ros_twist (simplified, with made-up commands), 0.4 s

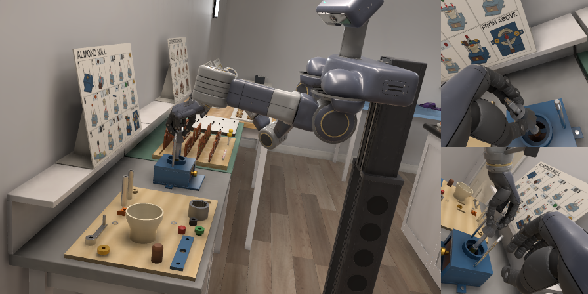R 471 -283 216, 22 48 -85, 31 79 53, 20, tips 15 30 124, 21 64 125, 4 64 125, -12 65 122, -28 67 109. L 515 -116 176, 11 -23 -97, -97 -25 -6, 16, tips 15 -30 124, 23 -62 125, 7 -61 125, -10 -43 56, -22 -42 51. Base. Camera 272 1210 549, 7 -95 -29, -99 -11 13

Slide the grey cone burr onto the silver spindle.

right_twist: {linear: {x: 0.000, y: 0.000, z: 0.000}, angular: {x: 0.00, y: 0.00, z: 0.00}}
right_gripper: {position: 0.020}
right_thumb: {thumb_x: 0.000, thumb_y: 0.000, thumb_z: 0.000}
right_index: {index_x: 0.000, index_y: 0.000, index_z: 0.000}
right_middle: {middle_x: 0.000, middle_y: 0.000, middle_z: 0.000}
right_ring: {ring_x: 0.000, ring_y: 0.000, ring_z: 0.000}
right_little: {little_x: 0.000, little_y: 0.000, little_z: 0.000}
left_twist: {linear: {x: -0.001, y: 0.001, z: -0.025}, angular: {x: 0.01, y: 0.00, z: -0.46}}
left_gripper: {position: 0.001}
left_thumb: {thumb_x: 0.000, thumb_y: 0.000, thumb_z: 0.000}
left_index: {index_x: 0.000, index_y: 0.000, index_z: 0.000}
left_middle: {middle_x: 0.000, middle_y: 0.000, middle_z: 0.000}
left_ring: {ring_x: 0.000, ring_y: 0.000, ring_z: 0.000}
left_little: {little_x: 0.000, little_y: 0.000, little_z: 0.000}
cmd_vel: {linear: {x: 0.000, y: 0.000}, angular: {z: 0.000}}
